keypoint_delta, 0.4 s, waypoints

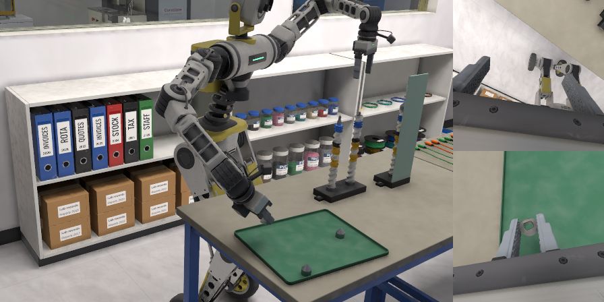R 131 663 1250, 52 75 42, 63 0 -78, 25. L 522 409 1929, 0 100 0, -56 0 -83, 110. Base. Camera 741, 2 36 93, 100 -4 0

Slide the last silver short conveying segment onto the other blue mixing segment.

R586405598519499478487500516 L500500500 B500500500
